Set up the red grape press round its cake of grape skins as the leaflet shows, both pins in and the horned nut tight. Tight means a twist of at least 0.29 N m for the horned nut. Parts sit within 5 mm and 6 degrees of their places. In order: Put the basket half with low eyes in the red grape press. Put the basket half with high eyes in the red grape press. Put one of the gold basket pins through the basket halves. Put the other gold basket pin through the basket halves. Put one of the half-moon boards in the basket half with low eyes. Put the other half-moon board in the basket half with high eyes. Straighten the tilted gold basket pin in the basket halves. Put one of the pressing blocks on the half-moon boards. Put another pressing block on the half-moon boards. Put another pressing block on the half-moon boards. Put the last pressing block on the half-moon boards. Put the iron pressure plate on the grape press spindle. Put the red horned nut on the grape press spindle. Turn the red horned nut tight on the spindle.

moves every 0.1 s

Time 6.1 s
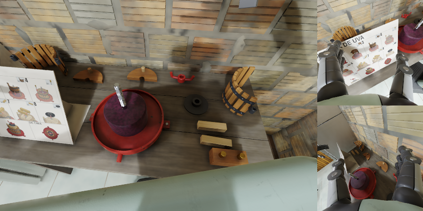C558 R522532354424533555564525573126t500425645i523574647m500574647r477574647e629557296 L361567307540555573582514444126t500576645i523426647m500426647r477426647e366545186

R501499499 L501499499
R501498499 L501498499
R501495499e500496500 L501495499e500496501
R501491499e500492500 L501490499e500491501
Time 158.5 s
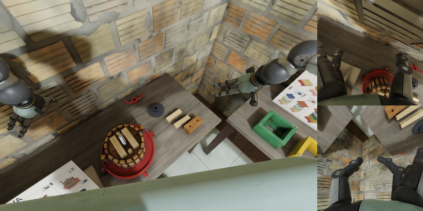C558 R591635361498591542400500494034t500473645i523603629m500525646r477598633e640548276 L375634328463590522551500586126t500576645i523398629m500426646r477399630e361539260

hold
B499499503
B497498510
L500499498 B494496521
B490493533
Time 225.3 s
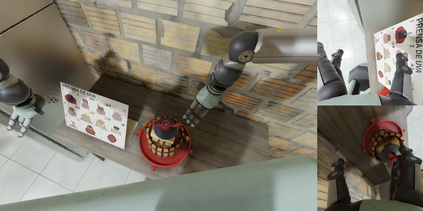C558 R546634332490599503433496426126t500424645i523574646m500574647r477570650e618541308 L375634328463591522551500586126t500576645i523398629m500426646r477399630e362538259

R553504503505475489500e517499482
R554505503504475488500
R554506504504476488500
R553507504503477488500
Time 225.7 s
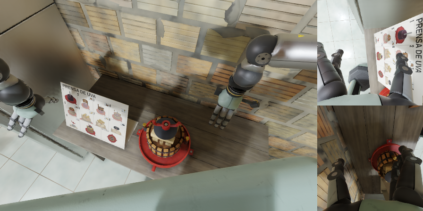C558 R570637334505600508465509407126t500424645i523574646m500574647r477570650e627542298 L375635328463591522551500586126t500576645i523398629m500426646r477399630e361538260

R554508503501476488500
R553508503500476487500
R552508503500477487500e511504483
R553508504500477487500
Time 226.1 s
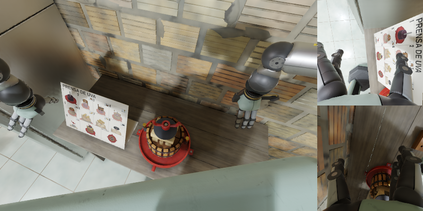C558 R594641336520597512502512401126t500424645i523574646m500574647r477570650e633545289 L375635328463591522551500586126t500576645i523398629m500426646r477399630e361539260

R553509503499477487500
R553510502497477486500
R551511503497478486500
R541513503497481488500
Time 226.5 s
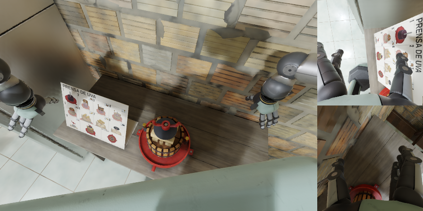C558 R617646338534593517536504407126t500424645i523574646m500574647r477570650e638549279 L375635328463590522551500586126t500576645i523398629m500426646r477399630e361539260

R528513502497485491500
R514508501498491495500
hold
R500499499
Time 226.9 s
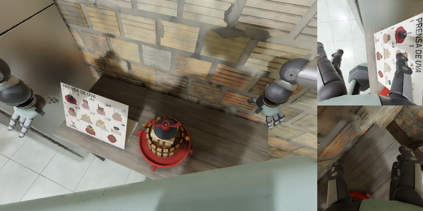C558 R623649339538591518546499411126t500424645i523574646m500574647r477570650e639551277 L375635328463590522551500586126t500576645i523398629m500426646r477399630e361539260

hold
L502500498t500498500m500502500r500499499
L512502498501499497500t500494500m500506500
L525504498503499494500t500491500m500508500
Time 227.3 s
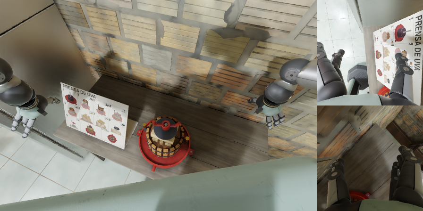C558 R623649339538591518546499411126t500424645i523574646m500574647r477570650e639551277 L379636328466591523550497586124t500572645i523398629m500431647r477399631e362539260

L537506498504499492500t500490500m500510500
L545508497505498490500t500490500m500510500
L549509497505498489500t500492500m500511500
L550510497505499489500t500493500m500511500
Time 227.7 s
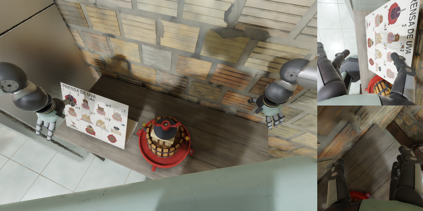C558 R623649339538591518546499411126t500424645i523574646m500574647r477570650e639551277 L399640327479593529547484587100t500561646i523398629m500443647r477399631e363541264

L550510498505499489500t500494499m500511500e507505515
L549510497504499489500t500494499m500511500e508505516
L549511497504500489500t500493499m500511500e509506517
L550512497504500489500t500492500m500512500
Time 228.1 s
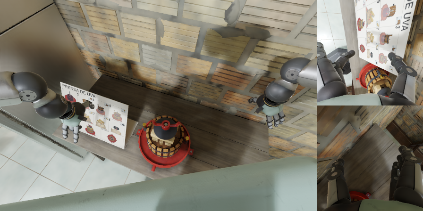C558 R623649339538591518546499411126t500424645i523574646m500574647r477570650e639550277 L421644327493594535543471586080t500554645i523398629m500457647r477399631e366542271

L548512497504500489500t500491500m500505500r500498498
L548513497504501489500t500491500m500505500
L548514497504501490500t500491500m500504500
L548515497504501490500t500491500
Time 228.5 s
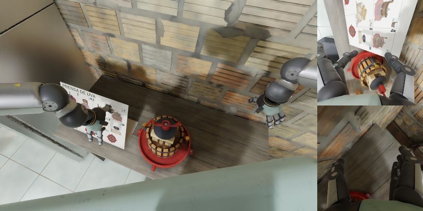C558 R623649339538591518546499411126t500424645i523574646m500574647r477570650e639551277 L443650326508591540538460584064t500545645i523398629m500463647r477400631e372549280

L547515498504501490500t500496500m500501500e516519518
L548516498504501490500t500495499i500502502m500512498r500499499
L547518500504501491500t500499500i500499500m500501500r500497498
L545521502504501492500t500496500
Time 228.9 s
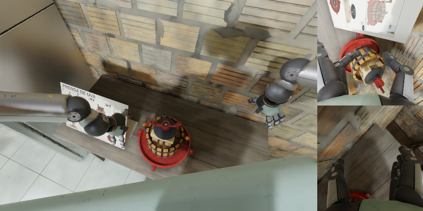C558 R623649339538591518546499411126t500424645i523574646m500574647r477570650e639551277 L465659327520587545533451581054t500540645i523397629m500469646r477399631e379560288

L542525506504502493500e522529515
L538528509503502494500m500497500e524528514
L527527511502501496500e521523511
L518523511
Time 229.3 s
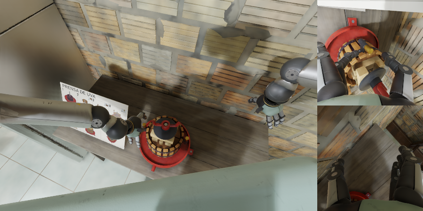C558 R623649338538591518546499411126t500424645i523574646m500574647r477570650e639551276 L479670331527584547531446579055t500538645i523398630m500465647r477398629e390571295

L508512507501500499500
hold
hold
L499499498
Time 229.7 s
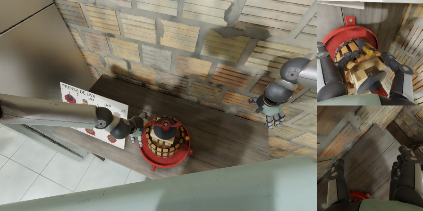C558 R623649338538591518546499411126t500424645i523574646m500574647r477570650e639551276 L481672333528584547530446578055t500538645i523398630m500464647r477398629e392574296

hold
hold
L497506502
L496511503
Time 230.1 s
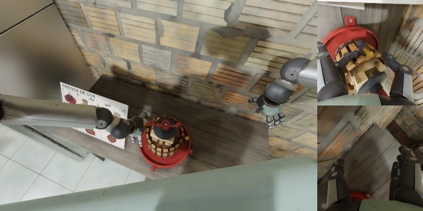C558 R622649338538591518546499411126t500424645i523574646m500574647r477570650e639551276 L480674334527584547530446578055t500538645i523398630m500464647r477398629e392574295

L497513503
L499512502
L501508503
L501504504
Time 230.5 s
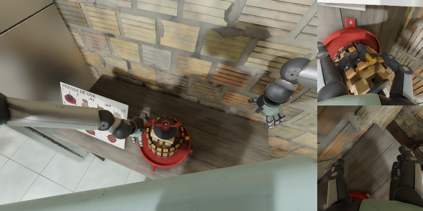C558 R623649338538591518546499411126t500424645i523574646m500574647r477570650e639551276 L481679335528584547530446578055t500538645i523398630m500464647r477398629e394577295

L501501504
L501499503
L501499502
L501499502
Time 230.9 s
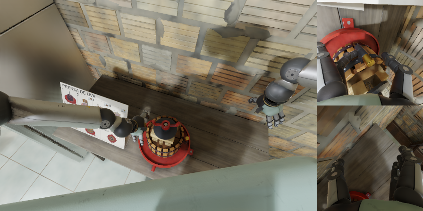C558 R623649338538591518546499411126t500424645i523574646m500574647r477570650e639551277 L481679337528584547530446578057t500538645i523398630m500463647r477398629e395577296

L501499502m500502500
hold
L500500501m500503500
Lm500504500
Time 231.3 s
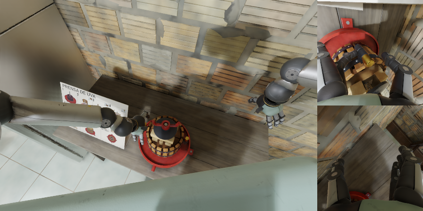C558 R623649339538591518546499411126t500424645i523574646m500574647r477570650e639551277 L482679338527584547531446578057t500538645i523398630m500463647r477398629e395577296

hold
Lm500504500
L499499499m500504500
L498497495m500504500
L496493490m500504500
L494486488
